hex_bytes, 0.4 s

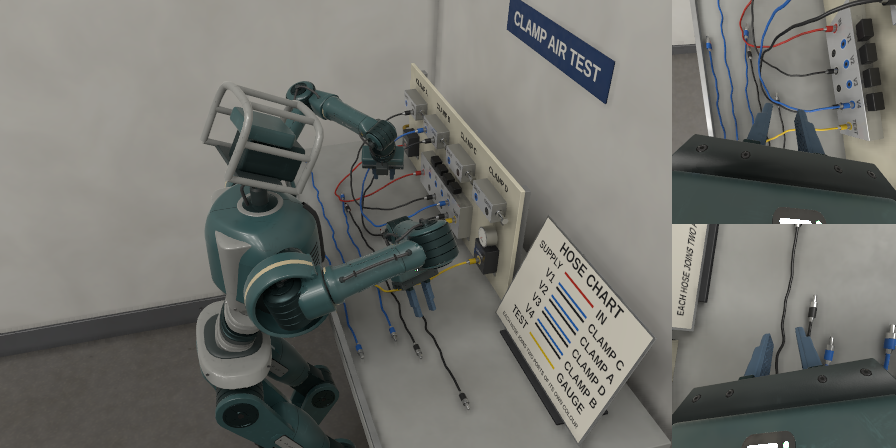R 179 1147 1251, 27 87 -42, -84 0 -55, 32. L 98 975 1619, 6 86 51, 99 0 -12, 32. Base. Camera 1228, -2 58 82, 100 4 0

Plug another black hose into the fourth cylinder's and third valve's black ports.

84F9EC90C64D805AE0B4888F6637379A37FB522B4A800800800
